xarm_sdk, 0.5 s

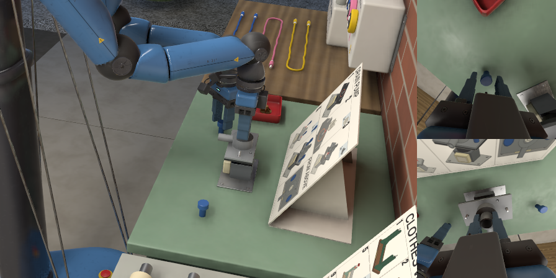R 494 92 971, 0 0 -100, 8 -100 0, 27. L 401 270 880, 0 0 -100, 76 -65 0, 43. Base. Camera 684 -1128 1717, -19 82 -53, 96 27 8
right.set_servo_cartesian([494.2, 91.7, 971.0, -179.9, -0.2, 4.6])
right.set_gripper_position(244)
left.set_servo_cartesian([400.6, 269.8, 880.5, 179.9, -0.1, 49.5])
left.set_gripper_position(388)
base.move(0.0, 0.0, 0.0)

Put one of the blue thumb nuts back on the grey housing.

right.set_servo_cartesian([494.4, 91.7, 970.7, -179.8, -0.2, 4.6])
right.set_gripper_position(398)
left.set_servo_cartesian([400.5, 269.5, 881.0, 179.9, -0.2, 49.5])
left.set_gripper_position(0)
